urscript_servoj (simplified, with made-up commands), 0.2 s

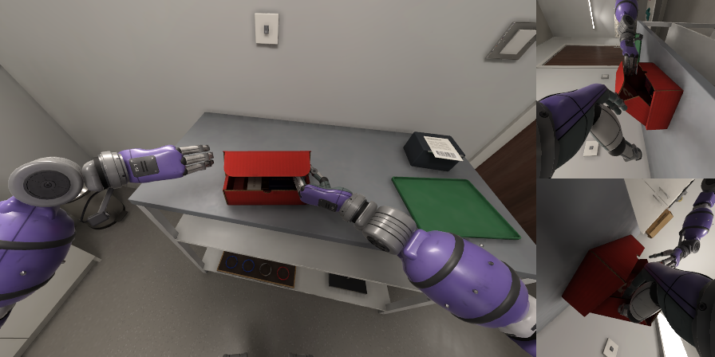R joints 37 52 -34 124 23 -6 -77, 516 -102 105, 99 14 7, -13 98 -15, 0, tips 15 39 123, 22 52 125, 4 51 124, -12 52 120. L joints 33 45 4 126 83 -53 -84, 501 187 143, 82 -18 -55, 7 97 -22, 75, tips 15 -2 125, 21 -93 126, 4 -92 126, -12 -92 122. Torso joints 385. Base. Head 0 48. Camera 179 0 442, 67 0 -74, 0 -100 0
right: servoj([0.6400, 0.8992, -0.6008, 2.1604, 0.4021, -0.0986, -1.3438])
right: rq_move(255)
right: set_thumb([0.015, 0.039, 0.123])
right: set_index([0.022, 0.052, 0.125])
right: set_middle([0.004, 0.051, 0.124])
right: set_ring([-0.012, 0.052, 0.120])
left: servoj([0.5731, 0.7931, 0.0723, 2.2017, 1.4547, -0.9260, -1.4700])
left: rq_move(55)
left: set_thumb([0.015, -0.002, 0.125])
left: set_index([0.021, -0.093, 0.126])
left: set_middle([0.004, -0.092, 0.126])
left: set_ring([-0.012, -0.092, 0.122])
set_torso([0.385])
set_base([0.000, 0.000, 0.0000])
set_head([-0.0007, 0.8391])

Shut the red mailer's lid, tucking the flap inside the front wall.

right: servoj([0.6385, 0.9018, -0.6008, 2.1607, 0.4028, -0.1045, -1.3428])
right: set_thumb([0.016, 0.063, 0.112])
right: set_index([0.019, 0.030, 0.113])
right: set_middle([0.004, 0.045, 0.122])
left: servoj([0.7393, 0.8165, 0.0012, 2.1026, 1.5143, -1.0115, -1.3146])
left: rq_move(38)
left: set_thumb([0.015, 0.002, 0.125])
left: set_index([0.021, -0.095, 0.126])
left: set_middle([0.004, -0.096, 0.125])
left: set_ring([-0.012, -0.096, 0.122])
set_base([0.000, 0.000, -0.0001])
